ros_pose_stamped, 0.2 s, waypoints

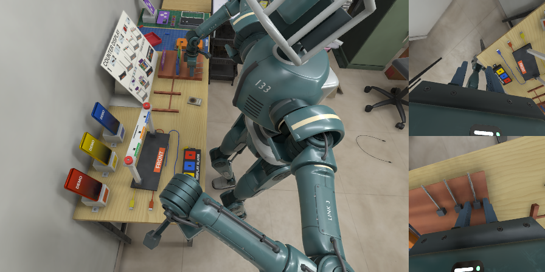R 188 -522 14, 1 0 -100, 27 96 0, 28. L 392 325 294, -1 2 -100, 37 -93 -2, 42. Base. Camera 409 456 906, -18 -51 -84, -97 24 6
right_pose: {position: {x: 0.1876, y: -0.5218, z: 0.0137}, orientation: {x: 0.139, y: 0.990, z: 0.001, w: 0.004}}
right_gripper: {position: 0.0278}
left_pose: {position: {x: 0.3915, y: 0.3249, z: 0.2941}, orientation: {x: -0.982, y: -0.188, z: 0.005, w: 0.009}}
left_gripper: {position: 0.0418}
base: {forward: 0.0000, left: 0.0000, turn_left: 0.000}

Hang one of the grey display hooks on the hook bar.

right_pose: {position: {x: 0.1880, y: -0.5217, z: 0.0142}, orientation: {x: 0.138, y: 0.990, z: 0.001, w: 0.005}}
left_pose: {position: {x: 0.3915, y: 0.3249, z: 0.2945}, orientation: {x: -0.982, y: -0.188, z: 0.005, w: 0.009}}
base: {forward: -0.0001, left: -0.0001, turn_left: 0.000}
